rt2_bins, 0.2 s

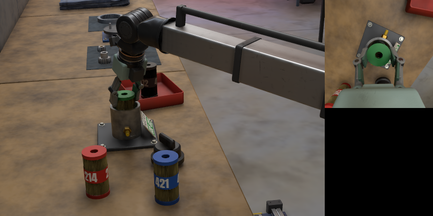R 705 597 115, 33 16 -93, 43 -90 0, 52. Base. Camera -599 632 646, 91 -9 -40, -12 -99 -3

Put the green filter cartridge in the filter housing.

0 128 128 128 127 129 128 12 128 128 128
